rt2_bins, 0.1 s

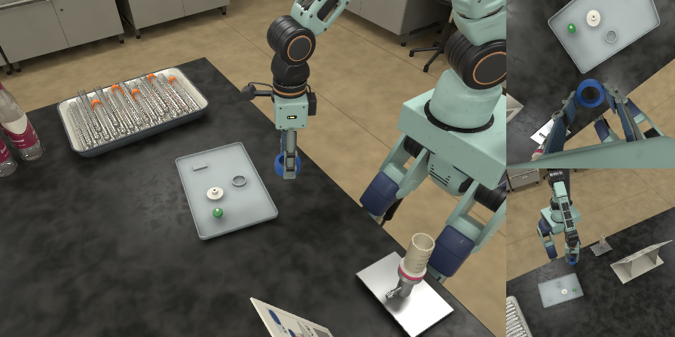R 428 -120 168, 0 -1 -100, -50 -86 1, 57. Base. Camera 812 403 763, -35 -63 -69, -85 53 -5

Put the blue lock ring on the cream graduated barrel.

0 125 145 133 128 128 142 169 128 128 128
